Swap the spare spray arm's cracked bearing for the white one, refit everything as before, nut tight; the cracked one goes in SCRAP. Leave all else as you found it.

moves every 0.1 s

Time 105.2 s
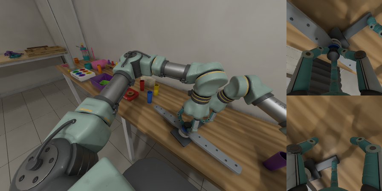C536 R578600350479592534584535458092t500446647i547527647m453527646e607560263 L548592321500600500596500529026t500519646i520488646m481489646e486534352

L499500498500580500500
Rm484513499 L499500498500580500500
L499500498500580500500
L499500498500579500500
L498500499500579500500
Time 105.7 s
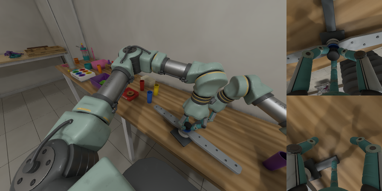C536 R578600351479592534584535458092t500446647i547527647m453527646e607560263 L548592320500600500581500442026t500519646i520489646m482488645e485529351

L498500499500579500500
L498500500500579500500
L499500500500579500500
Rm484514499 L499500500500579500500
L499500500500576500500
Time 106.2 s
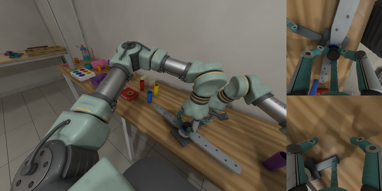C536 R578600351479592534584535458092t500446647i547527647m453527647e607560263 L547592320500600500483500401026t500519646i520489646m482488645e484525350

L499500500500557500500
R500508498 L500500500500535500500i472515483m527515483
hold
hold
Rm484514498
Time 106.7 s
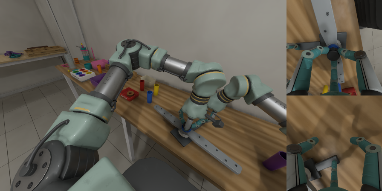C536 R578600351479592534584535458092t500446647i547527647m453527647e607560264 L547592321500600500446500416026t500519646i520488646m482489645e484523349

hold
Lt500484492i479512488m521512488
Lt500494498i492504497m508504497
L500500500500498500500t500501500i501500500m499500500
Lt500502500i502499500m498499500
Lt500503500i502499500m498498500
Lt500504500i503498500m497498500
L501500499501496500500t500508500i505497500m495497500
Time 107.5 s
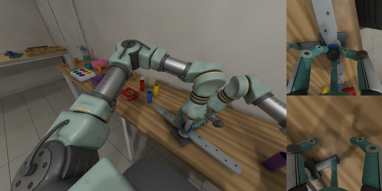C536 R578600351479592534584535458092t500446647i547527647m453527647e607560263 L547592321500600500447500415034t500523646i523487646m479487646e484523349

L501499499501479500500i504497500m496498500
R500507498 L501499498500459500500i501499500e502509503
L501499499500441500500m499500501
L500499499500432500500m499500501
L500499499500428500500
